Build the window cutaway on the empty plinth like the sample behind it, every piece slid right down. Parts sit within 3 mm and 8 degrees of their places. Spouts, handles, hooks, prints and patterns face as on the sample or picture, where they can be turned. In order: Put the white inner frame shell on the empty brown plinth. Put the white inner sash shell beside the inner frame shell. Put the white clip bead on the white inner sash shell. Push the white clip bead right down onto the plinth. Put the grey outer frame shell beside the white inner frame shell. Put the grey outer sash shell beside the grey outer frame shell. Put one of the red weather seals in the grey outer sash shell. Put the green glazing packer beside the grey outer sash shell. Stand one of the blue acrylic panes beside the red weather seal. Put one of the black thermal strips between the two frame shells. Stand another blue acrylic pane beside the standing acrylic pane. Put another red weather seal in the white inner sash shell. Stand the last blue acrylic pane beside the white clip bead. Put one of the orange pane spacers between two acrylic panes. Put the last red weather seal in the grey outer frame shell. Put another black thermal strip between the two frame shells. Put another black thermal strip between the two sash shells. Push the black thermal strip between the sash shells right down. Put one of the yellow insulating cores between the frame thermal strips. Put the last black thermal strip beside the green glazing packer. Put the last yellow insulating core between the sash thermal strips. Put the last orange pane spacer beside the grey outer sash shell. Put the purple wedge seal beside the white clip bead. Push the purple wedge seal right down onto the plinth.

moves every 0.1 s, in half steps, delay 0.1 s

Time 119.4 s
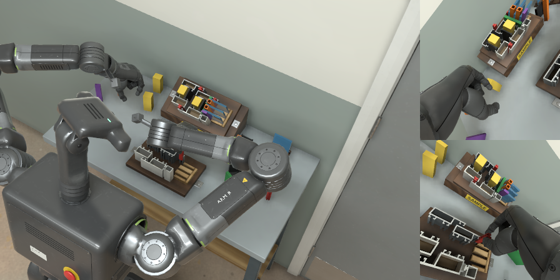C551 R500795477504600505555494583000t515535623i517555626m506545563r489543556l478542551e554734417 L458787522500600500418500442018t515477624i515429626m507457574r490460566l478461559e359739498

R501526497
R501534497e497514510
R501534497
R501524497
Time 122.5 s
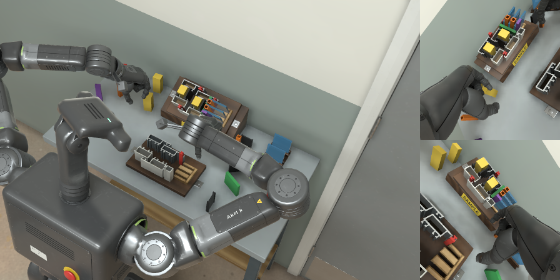C551 R519792481510599503519495598053t515500625i515593625m506543574r490540566l478539560e566737397 L467785514500600500418500442018t515477624i515430626m507457574r490460566l478461559e370735501

R557496511498466494500 L591498426
R557498511500466494500 L589500427
R557496511499466492500 L588502429e606474500
R557496511499468492500 L588500429
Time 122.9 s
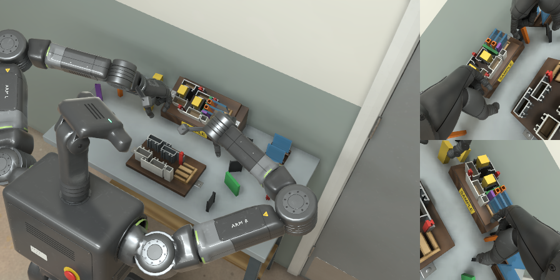C551 R531792484513599504496496600053t515500625i515593625m506543574r490540566l478539560e569741390 L485785500499600500418499442018t515477624i515430626m507457574r490460566l478461559e390729503

R557496511501466493500 L588502429
R557496511501466493500e507510480 L587502428
R555496512501466493500 L586506430
R555496512501466491500 L588506429e606492469
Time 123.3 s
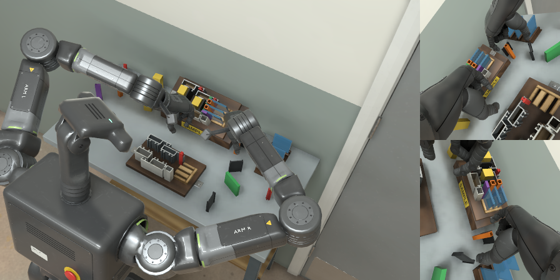C551 R542791486517598508474497596053t515500625i515593625m506543574r490540566l478539560e570743386 L503786487499600500418499442018t515477624i515430626m507457574r490460566l478461559e411726500

R555498512501466491500 L588510429e608498462
R555498512503466492500 L586510430e602502458
R555498512503466492500 L585512428e598506453
R554498510503466492500 L584516431e598528455
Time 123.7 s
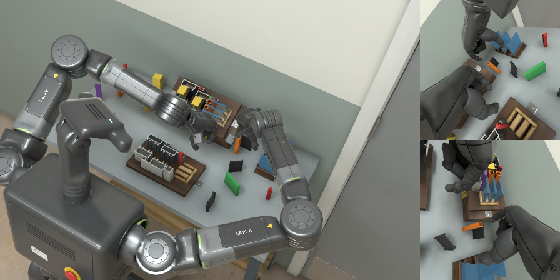C551 R554791489519597513452497588053t515500625i515593625m506543574r490540566l478539560e571747386 L521788473499600500418499442018t515477624i515430626m507457574r490460566l478461559e432726492

R554498510503466492500e499512509 L582522432e595562463
R555500512503466492500e498520522 L577532436e591590469
R557500513503466492500 L563540448e574596474
R555498514503466492500 L537544470e547580483
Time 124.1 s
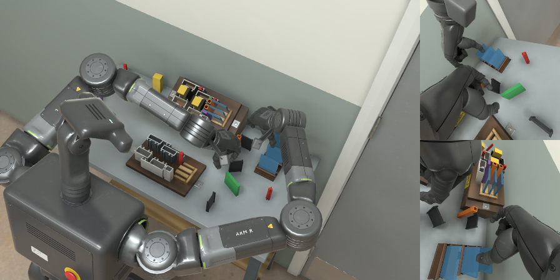C551 R565791491520596519434499575053t515500625i515593625m506543574r490540566l478539560e571750390 L537794460499600500418499442018t515477624i515430626m507457574r490460566l478461559e449740485

R555498512504466494500 L514536486e520558496
R552500511504466494500
R547508509504470494500
R538516508504476494500
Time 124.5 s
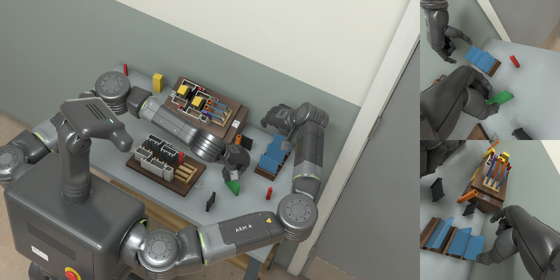C551 R576792494518595526418499558053t515500625i515593625m506543574r490540566l478539560e569753398 L540800457500600500418499442018t515477624i515430626m507457574r490460566l478461559e452747484

R525518503503484497500
L497498499
R500500500 L497498499
hold
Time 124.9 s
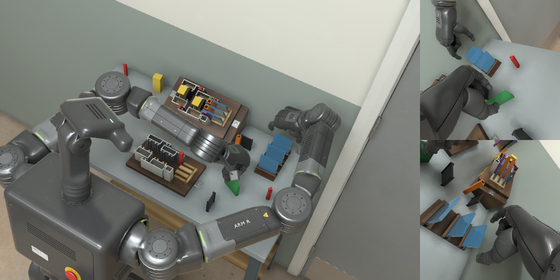C551 R581795495517594529413500550053t515500625i515593625m506543574r490540566l478539560e568755401 L541800457500600500418500442018t515477624i515430626m507457574r490460566l478461559e452747484

hold
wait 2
R496496500 L496498502
hold
hold
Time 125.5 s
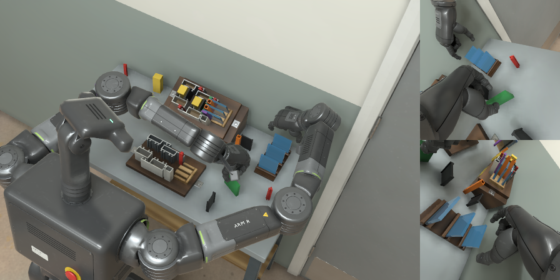C551 R581795495517594529413500550053t515500625i515593625m506543574r490540566l478539560e568755401 L540800457500600500418500442018t515477624i515430626m507457574r490460566l478461559e452747484

L496498500
R497496499
hold
L497500499t500498500i500503500
L497510499t500492500i500509500
L497522499t500489500i501513500
